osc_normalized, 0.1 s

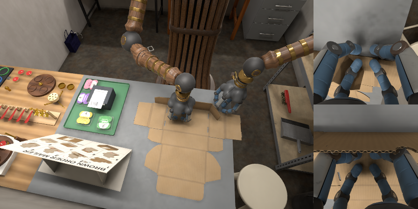R 625 -28 20, 0 0 -100, 70 71 0, 30, tips 0 -25 178, 25 0 178, 0 25 178, -25 0 178. L 545 189 27, 17 -21 -96, -67 69 -27, 30, tips 0 25 179, 25 0 179, 1 -24 178, -25 0 179. Base. Camera 1058 -46 862, -49 -12 -86, -18 98 -4

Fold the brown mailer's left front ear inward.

[0.001, -0.001, -0.002, -0.001, 0.001, -0.007, 0.68, 0.000, 0.000, 0.000, 0.000, 0.000, 0.000, 0.000, 0.000, 0.000, 0.000, 0.000, 0.000, 0.014, -0.093, 0.001, 0.000, 0.000, 0.000, 0.68, 0.000, 0.000, 0.000, 0.000, 0.000, 0.000, 0.000, 0.000, 0.000, 0.000, 0.000, 0.000, 0.000, 0.000, 0.000]
